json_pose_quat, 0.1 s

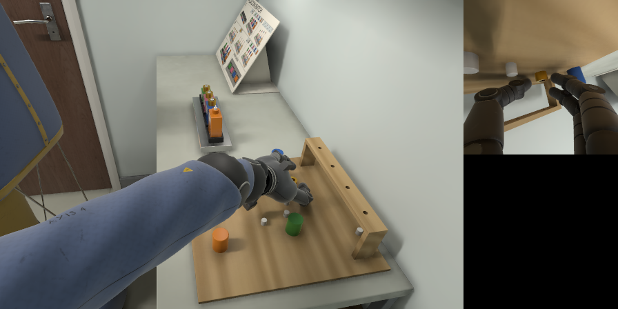R 868 -30 35, 47 69 -55, -67 68 28, 34, tips 0 -29 177, 15 28 178, -15 27 178. Base. Camera 739 -586 531, -4 78 -62, 99 9 5
{"arm": {"position": [0.868, -0.030, 0.035], "rotation": [0.375, -0.271, 0.838, 0.290], "gripper": 0.034, "thumb": [0.000, -0.029, 0.177], "index": [0.015, 0.028, 0.178], "middle": [-0.015, 0.027, 0.178]}, "base": [0.000, 0.000, 0.000]}

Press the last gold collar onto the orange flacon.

{"arm": {"position": [0.858, -0.047, 0.047], "rotation": [0.376, -0.267, 0.839, 0.289], "gripper": 0.035, "thumb": [0.000, -0.030, 0.177]}}
